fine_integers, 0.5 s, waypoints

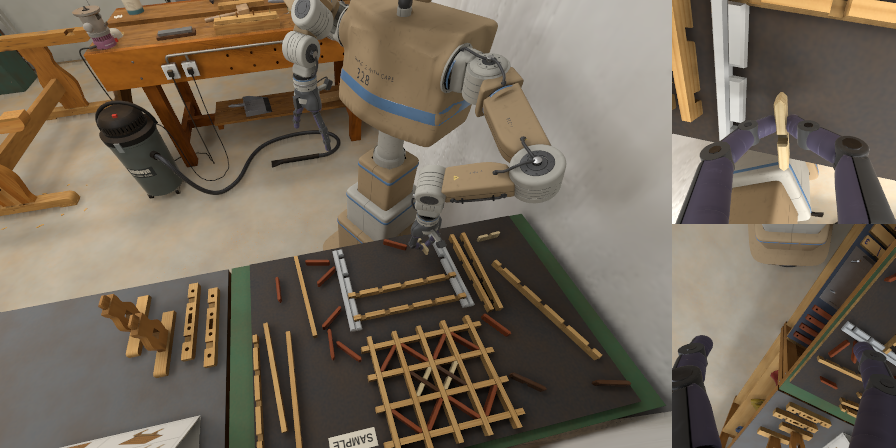R 346 -24 338, 0 0 -100, 0 100 0, 126, tips 0 -74 146, 0 74 147. L 241 365 73, -12 4 -99, 94 -32 -13, 3, tips 0 8 145, 0 -12 145. Base. Camera 774 601 881, -38 -48 -79, -75 66 -4
34568,-2389,33828,6,-31402,33,12610,0,-7439,14612,0,7365,14673,24065,36474,7296,-24723,-17623,1201,299,0,793,14466,0,-1166,14532,0,0,0

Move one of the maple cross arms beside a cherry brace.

34539,-2359,33837,5,-31410,35,12610,0,-7436,14613,0,7360,14675,22605,54880,8760,-25119,-17990,567,0,0,-1791,12739,0,2723,11856,-10,8,1
